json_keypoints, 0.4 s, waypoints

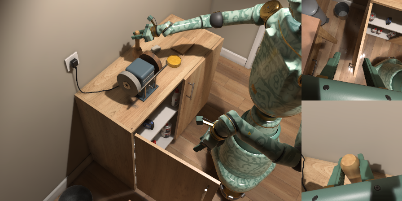R 711 -496 550, 86 -32 -39, -34 -94 1, 27. L 533 340 668, 34 -19 -92, -64 -76 -8, 50. Camera 833 913 1715, -10 -61 -78, -99 14 2
{"right": {"points": [607.5, -458.2, 596.6, 719.3, -473.8, 549.4, 703.3, -518.3, 550.0]}, "left": {"points": [492.1, 362.7, 778.6, 511.0, 313.2, 665.5, 555.7, 366.5, 671.2]}}

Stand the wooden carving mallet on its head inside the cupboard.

{"right": {"points": [617.3, -376.2, 730.7, 724.1, -412.8, 688.8, 716.1, -431.1, 689.1]}, "left": {"points": [491.9, 362.7, 778.6, 510.8, 313.2, 665.4, 555.6, 366.5, 671.1]}}
